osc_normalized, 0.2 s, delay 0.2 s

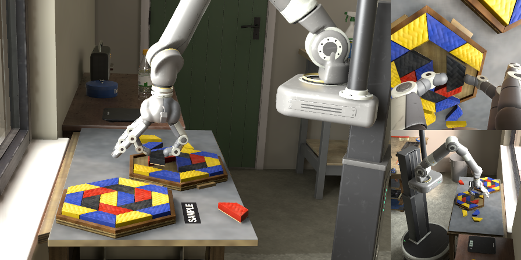R 454 317 907, 5 2 -100, 88 48 5, 33, tips 0 -30 158, 30 117 164, 0 27 160, -30 113 166. Base. Camera -270 1809 1465, 36 -89 -28, -92 -39 5

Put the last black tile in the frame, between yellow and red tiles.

[-0.004, -0.005, -0.039, 0.000, 0.000, 0.000, 0.61, 0.000, 0.000, 0.000, 0.000, 0.000, 0.000, 0.000, 0.000, 0.000, 0.000, 0.000, 0.000, 0.000, 0.000, 0.000]
